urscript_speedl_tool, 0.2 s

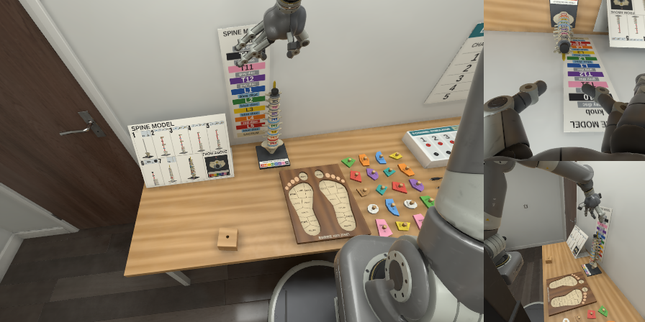R 87 344 719, -7 90 43, -100 -3 -9, 64, tips 0 -44 170, 30 124 157, 0 43 172, -30 124 157. Base. Camera 858, -6 77 63, 100 8 0

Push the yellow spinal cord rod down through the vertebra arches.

speedl(in_tool([0.022, -0.001, 0.048, 0.00, 0.00, 0.00]), a=5)
rq_move(172)
set_thumb([0.000, 0.041, -0.042])
set_index([0.000, 0.000, 0.000])
set_middle([0.000, -0.052, -0.060])
set_ring([0.000, 0.000, 0.000])
set_base([0.000, 0.000, 0.00])
